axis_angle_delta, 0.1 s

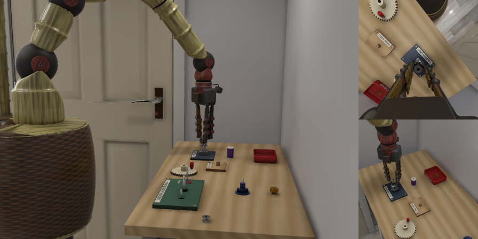R 643 -91 93, 1 -1 -100, -10 100 -1, 34. Base. Camera -414 -1369 453, 58 79 -18, 81 -59 0

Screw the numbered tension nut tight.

position: 0.1 -0.1 0.0; gripper: 6.0
base: 0.0 0.0 0.0
